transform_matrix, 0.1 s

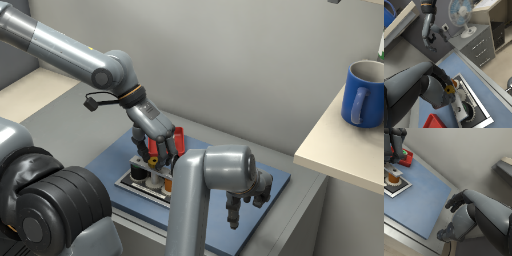R 434 -337 117, 1 0 -100, 100 -6 1, 60, tips 17 9 124, 27 85 125, 6 85 125, -13 40 67. L 497 -93 105, 1 -1 -100, 8 100 -1, 20, tips 18 -30 123, 25 -66 125, 6 -66 124, -13 -42 56. Camera -315 -601 885, 72 37 -59, 46 -89 1
right matrix: 0.062 0.998 0.009 0.434 0.998 -0.062 0.000 -0.337 0.000 0.009 -1.000 0.117; gripper: 0.060; thumb: 0.017 0.009 0.124; index: 0.027 0.085 0.125; middle: 0.006 0.085 0.125; ring: -0.013 0.040 0.067
left matrix: -0.997 0.081 0.005 0.497 0.081 0.997 -0.008 -0.093 -0.006 -0.008 -1.000 0.105; gripper: 0.020; thumb: 0.018 -0.030 0.123; index: 0.025 -0.066 0.125; middle: 0.006 -0.066 0.124; ring: -0.013 -0.042 0.056

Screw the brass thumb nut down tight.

right matrix: 0.062 0.998 0.010 0.433 0.998 -0.062 0.000 -0.338 0.000 0.010 -1.000 0.117; thumb: 0.017 0.008 0.124; ring: -0.013 0.041 0.066
left matrix: -0.945 0.328 0.005 0.498 0.328 0.945 0.000 -0.093 -0.005 0.001 -1.000 0.105; gripper: 0.005; thumb: 0.018 -0.043 0.119; index: 0.024 -0.058 0.123; middle: 0.006 -0.058 0.122
